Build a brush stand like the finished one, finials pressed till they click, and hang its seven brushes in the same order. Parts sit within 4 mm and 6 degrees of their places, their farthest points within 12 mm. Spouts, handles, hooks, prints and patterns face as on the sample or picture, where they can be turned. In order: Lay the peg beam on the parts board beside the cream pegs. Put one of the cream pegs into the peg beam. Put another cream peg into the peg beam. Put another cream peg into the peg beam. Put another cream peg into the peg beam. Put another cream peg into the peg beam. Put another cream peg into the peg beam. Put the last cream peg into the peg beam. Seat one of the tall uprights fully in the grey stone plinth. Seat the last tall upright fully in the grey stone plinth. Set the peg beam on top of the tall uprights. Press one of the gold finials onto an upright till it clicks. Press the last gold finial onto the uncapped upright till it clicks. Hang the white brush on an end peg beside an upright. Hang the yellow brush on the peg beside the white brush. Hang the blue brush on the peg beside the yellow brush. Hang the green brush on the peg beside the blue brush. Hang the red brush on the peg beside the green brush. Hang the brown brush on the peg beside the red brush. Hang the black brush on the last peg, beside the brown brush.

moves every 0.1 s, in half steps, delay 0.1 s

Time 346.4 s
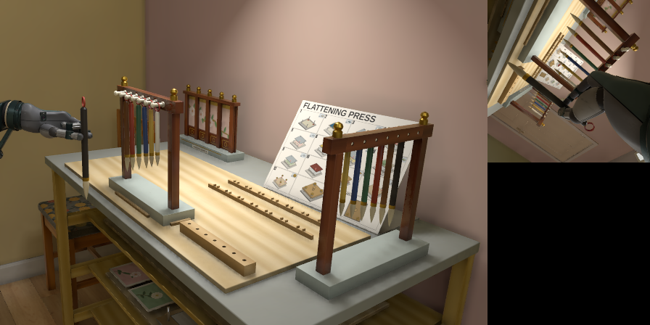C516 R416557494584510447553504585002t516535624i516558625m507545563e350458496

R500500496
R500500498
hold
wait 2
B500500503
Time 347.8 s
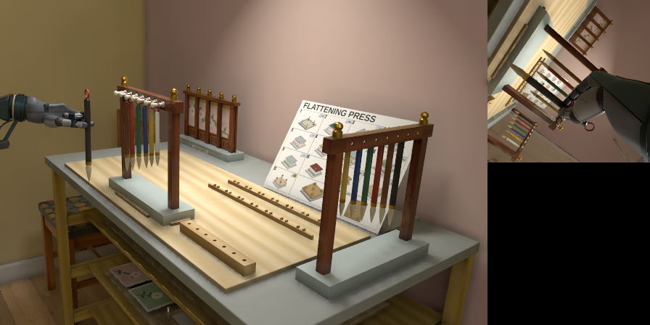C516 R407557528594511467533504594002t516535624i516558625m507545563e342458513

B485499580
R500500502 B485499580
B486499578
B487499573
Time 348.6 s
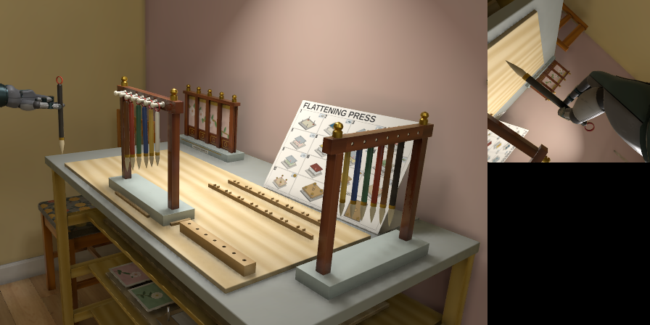C516 R368557584599510507492504600002t516535624i516558625m507545563e314458545

R502500500 B496500525
R502500498 B498500512
R502500498
hold
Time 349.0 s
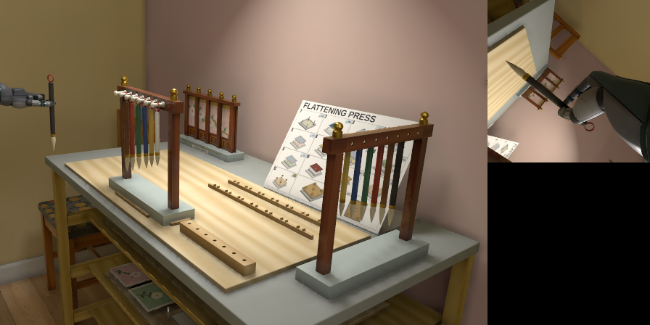C516 R360557591599510513486504599002t516535624i516558625m507545563e308458550

hold
hold
R513500489500504500500
R532502477500508500500
R561504458498514500500
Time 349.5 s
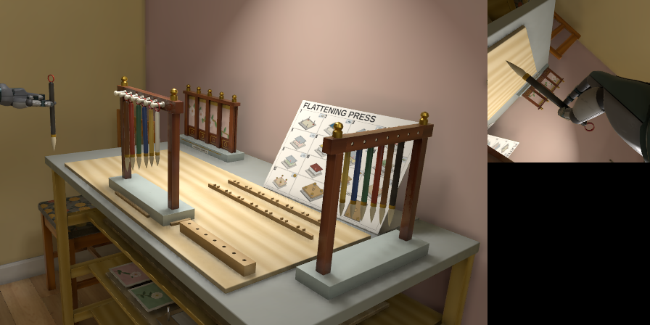C516 R362557590599510512487504599002t516535624i516558625m507545563e308458549

R582508442498520502500t499510496
R600508428498524502500
R608508423498524502500
R613508419498524502500
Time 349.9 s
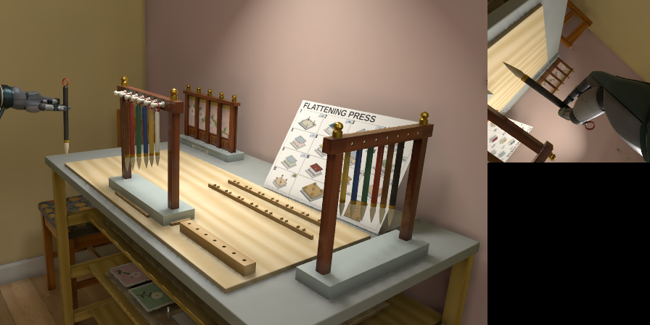C516 R377558579599511500500505600002t515535624i516558625m507545563e315460542

R613508419498524502500
R604508426498522502500
R591506435498518502500t502510497
R569504451498514502500
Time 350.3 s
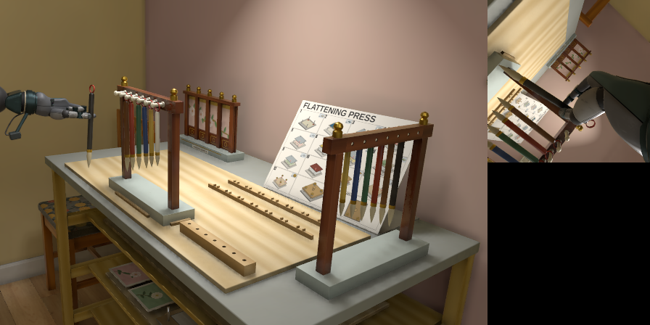C516 R400560563598512483516507598002t515535623i516558625m507545563e323463532

R550502465498510502500
R532498479
R519498488
hold
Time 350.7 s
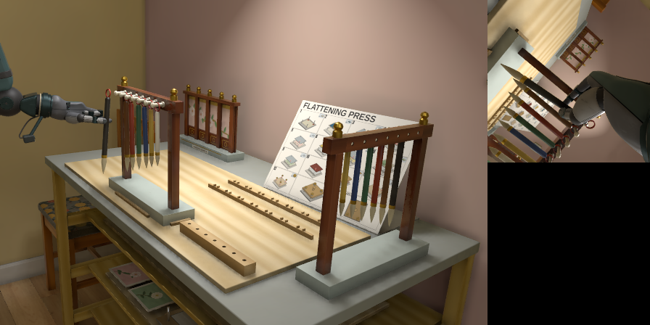C516 R411561554596512476523508597002t515535623i516558625m507545563e327465527

R502500498500500500500
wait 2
R500500500
hold
R500498500
R500484498
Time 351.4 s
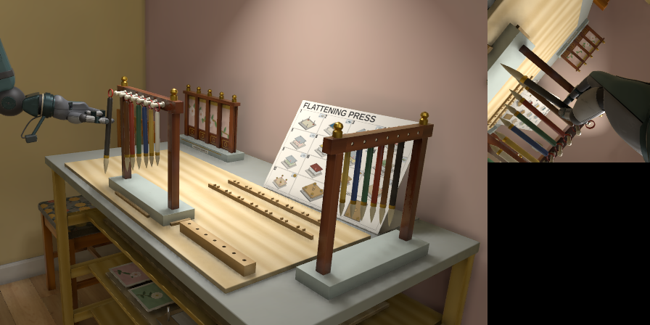C516 R413561554596512475524508597002t515535623i516558625m507545563e327465527

R497472492
R486470460500506500500
R473478425500510498500
R468488396502516498500
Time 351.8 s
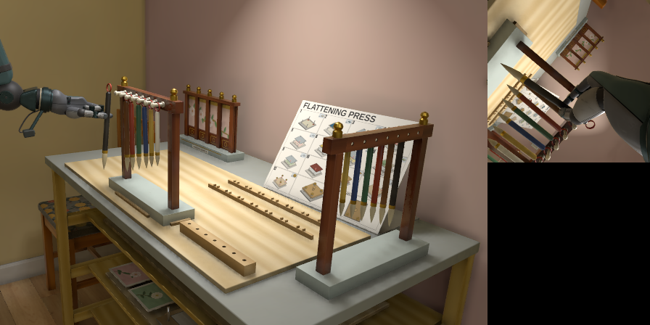C516 R411556551596513474525508596002t515535623i516558625m507545563e326461525

R468498382502518500500
R469504374502520500500
R470506376500522500500
R475508389500520500500
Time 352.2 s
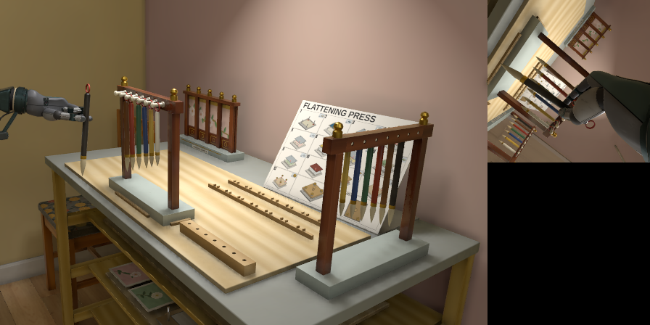C516 R404555528592513463537507593002t515535623i516558625m507545563e327456515

R480508403502518500500
R485506426502514500500
R489504447500510500500
R494502465500506498500
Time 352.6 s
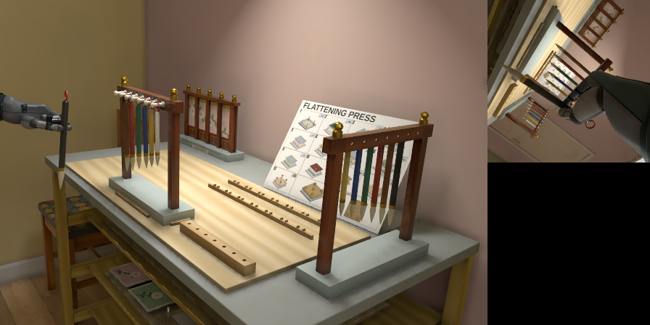C516 R400557508587513452548506588002t515535623i516558625m507545563e329456506

R496502479500504500500t503510497
R499500490500502500500
R501498494
hold
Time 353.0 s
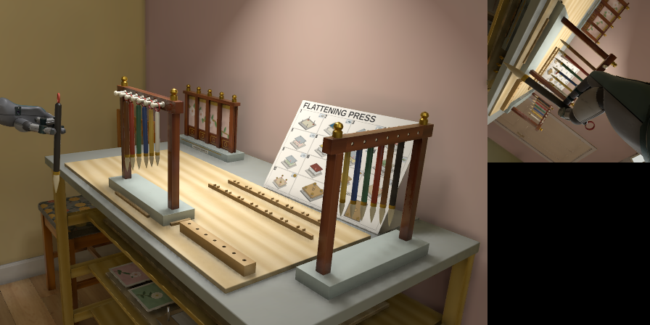C516 R399557503585513449550506586002t516535623i516558625m507545563e329456504

hold
hold
B501500504
B506500514
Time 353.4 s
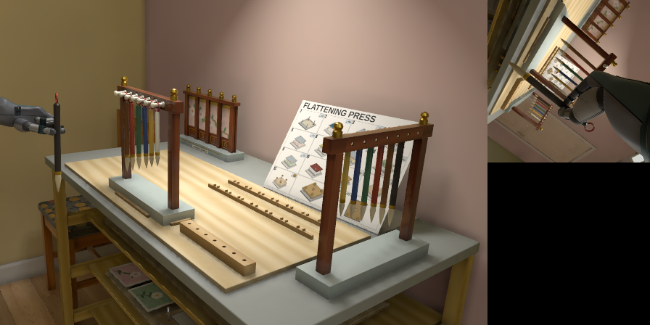C516 R399557503585513449551506586002t517535623i516558625m507545563e329457504

B512500529
R500502504 B519501545
B524501558
R500500502 B529502567
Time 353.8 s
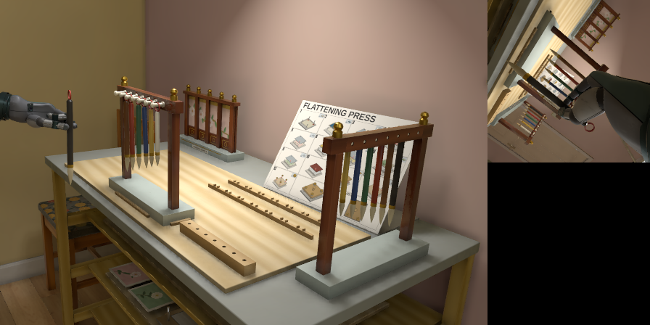C516 R401557521590513458542506591002t517535623i516558625m507545563e331457513

B531502572
R500500502 B532502575
Rt500510497 B531502573
B529502569
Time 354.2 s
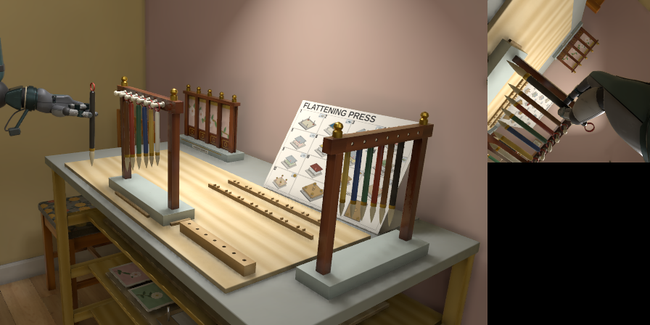C516 R400557562596513477522506597002t517535623i516558625m507545563e334457538

B525502561
B521501550
B515501535
R500498498 B509501520
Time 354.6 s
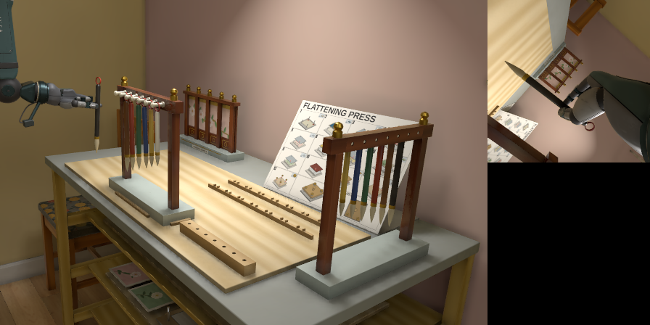C516 R394557594599513493506506600002t516535623i516558625m507545563e332457561

hold
R500498496
R500500498
hold
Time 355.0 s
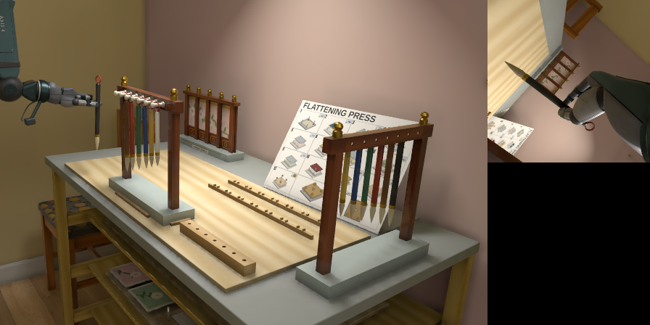C516 R392557597599513495504506600002t516535623i516558625m507545563e331456565

hold
hold
hold
R506502484500504500500 B500500500
R514504465500508500500
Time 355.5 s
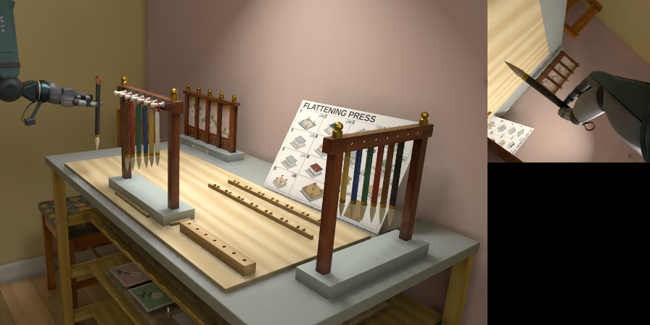C516 R392557597599513495504506600002t516535623i516558625m507545563e331457565

R527508434498514500500
R538510407498520500500
R544512388498524500500
R546514380498526502500
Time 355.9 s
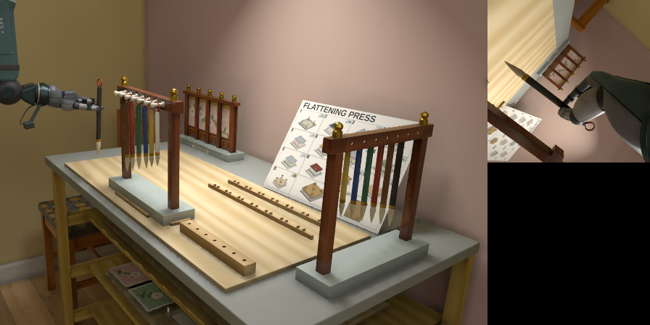C516 R397558585598513486513507599002t516535623i516558625m507545563e335458560

R548514386498526502500
R544510400498522500500
R538504423498518502500
R530500447498512502500
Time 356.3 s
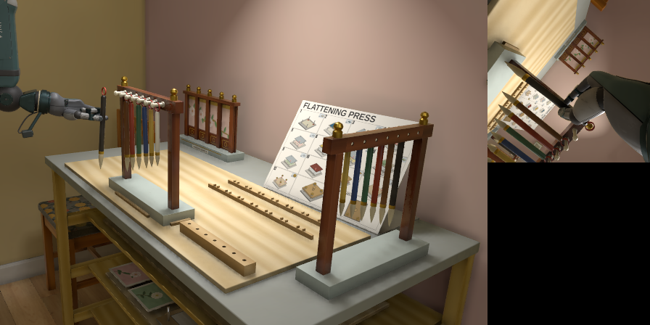C516 R407561562594513470529508595002t516535623i516558625m507545563e342460548

R523496468498508502500
R516498484
R509498493
hold
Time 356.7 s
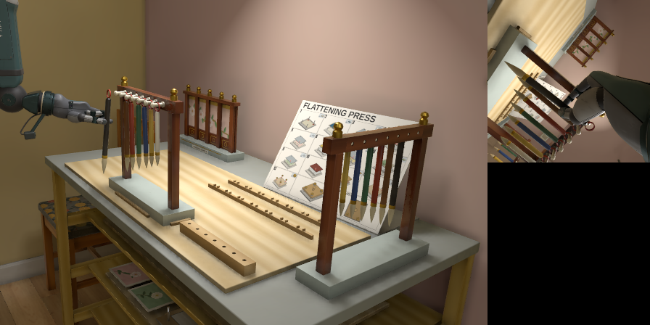C516 R412561554592514464535510593002t516535623i516558625m507545563e343459543

hold
hold
R506498503
R511496507500500502500i501489496
R513496509
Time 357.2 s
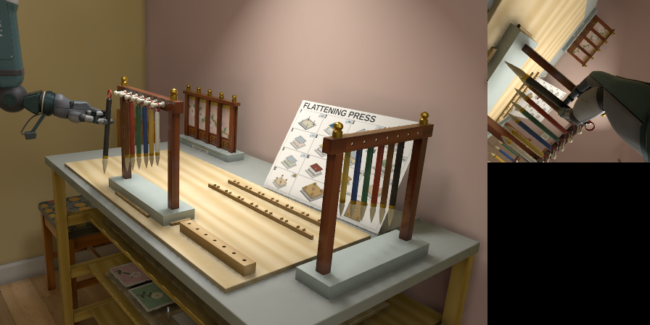C516 R412561554592514464535510593002t516535623i516558625m507545563e343459543

R511498509
R511500509500498500500
R513502509
R515504512
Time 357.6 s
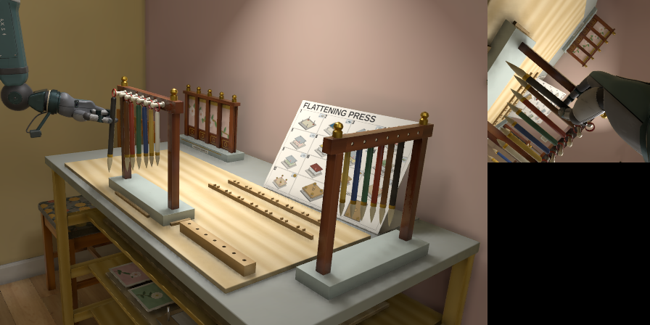C516 R415560556592515464534510593002t516534624i516558625m507545563e343459543

R515506514500498500500
R511504509
hold
hold
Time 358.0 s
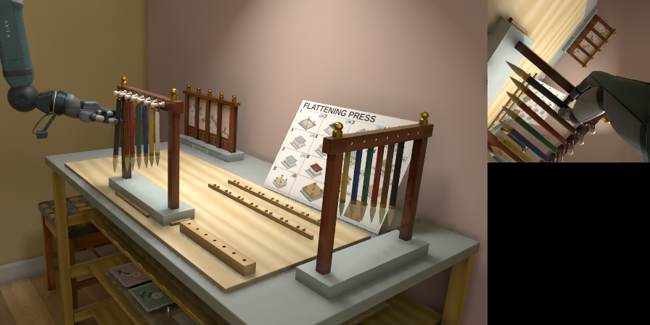C516 R418561558593514465534510594002t516534624i516558625m507545563e343460544

hold
R500502504
R500504504t500507498i501492497
R500506504t500502499i500497499
Rt500499500i500501500
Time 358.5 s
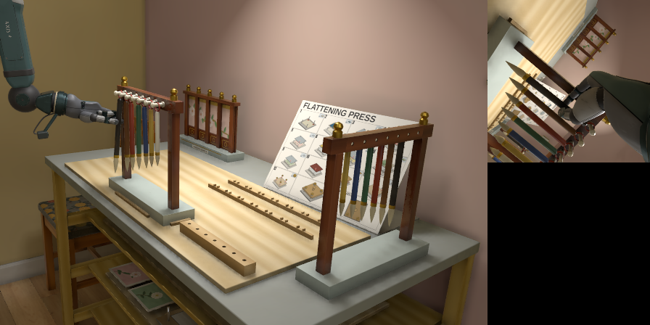C516 R418562559593514465533510594002t516534624i516558625m507545563e343461545

Rt500497500i499503500
Rt500497500i499503500
Ri500502500
Rt500499500i500503500m500500502
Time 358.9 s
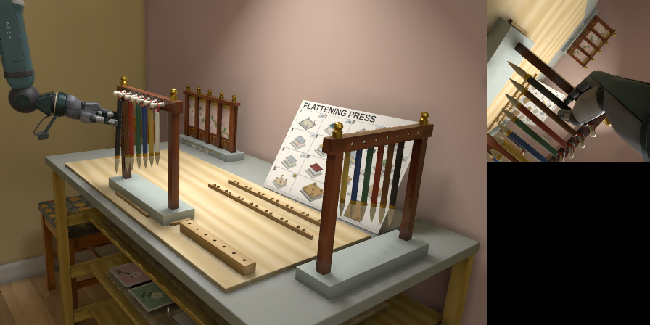C516 R418562559593514466533510594006t516531624i515561625m507545563e343461545

Rm500500504
Rt500499501m500497506
Ri500501500m500499507
hold
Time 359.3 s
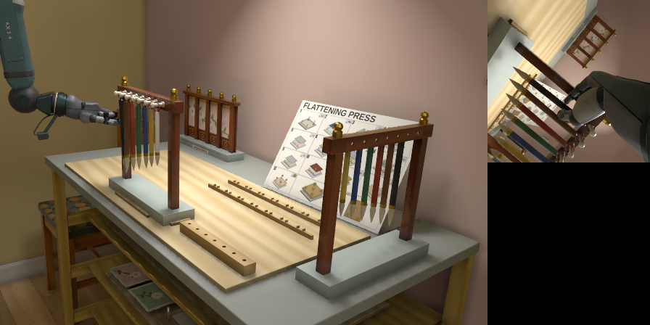C516 R418562559593515466533510594008t516530624i516563625m507544567e343461545

Rm500501504
hold
Rm499500502
Ri499501500
